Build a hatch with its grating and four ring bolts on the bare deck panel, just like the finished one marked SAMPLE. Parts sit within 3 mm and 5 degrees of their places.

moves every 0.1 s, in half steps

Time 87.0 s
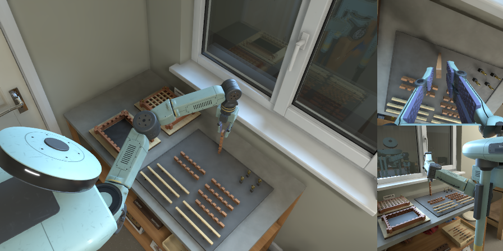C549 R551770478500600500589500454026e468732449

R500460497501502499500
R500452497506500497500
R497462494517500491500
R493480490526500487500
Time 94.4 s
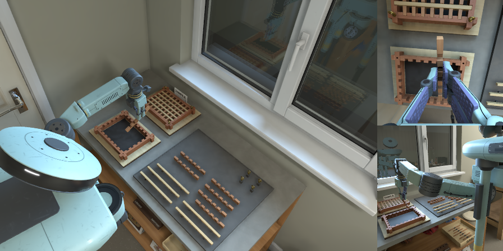C549 R449778508502600508573504432009e387734439

R413506531476504519500
R415506529478504520500
R412508529477504522500
R422518528478504520500
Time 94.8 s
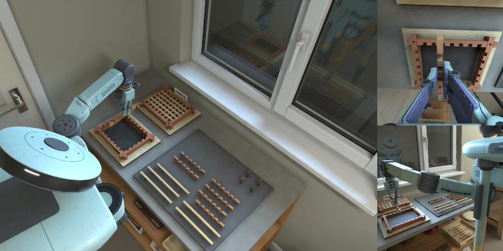C549 R431779515488599490570501429009e394733443

R433536525482504516500
R454554517488504513500
R478562509
R496556502e496514504
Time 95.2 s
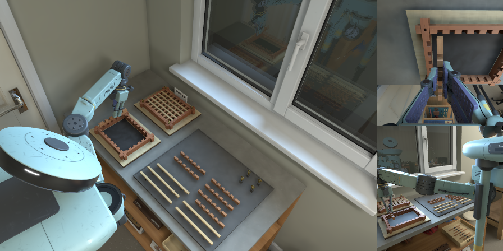C549 R420787518480596480568499427009e398738447

R500542500e497500500
R500522500e499496499
hold
R501502501
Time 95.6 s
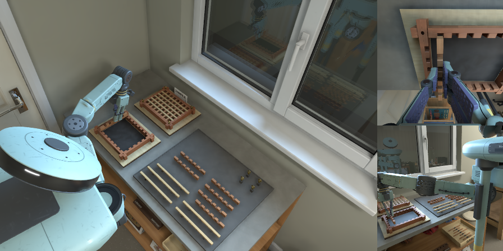C549 R420795518479596481568500427009e398738447

hold
hold
R500502500
R500506500499502499500
R501510501
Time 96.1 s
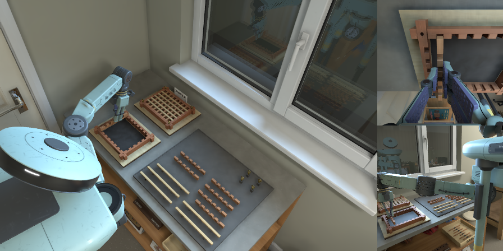C549 R421796518480596481568500427009e398738447

R501510501
R501508501
R501504501
R501504501501500499500
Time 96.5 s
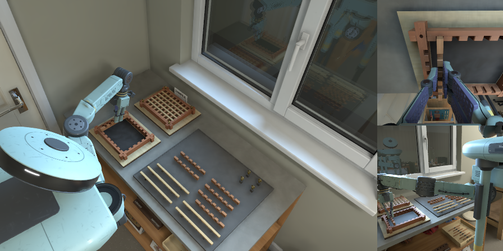C549 R421797519480596481568499426009e398739447

R501504501503500497500
R500504500503500497500
R499506499503500497500
R499510499
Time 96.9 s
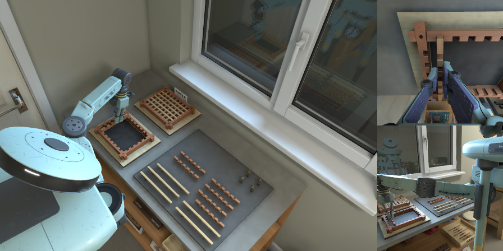C549 R421799519482597483568500426009e396740446

R500512500
R500512500
R500512500
R500510500
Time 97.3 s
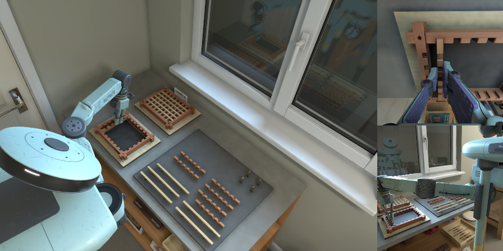C549 R421801519482597483568500426009e396741446

R500510500
R500508500
hold
hold
R500504500500500500510
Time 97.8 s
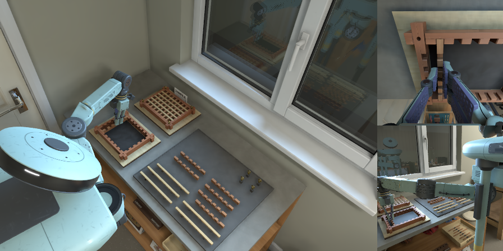C549 R421802519482597483568500426009e396741446

R500504500500500500505
hold
hold
R500490500
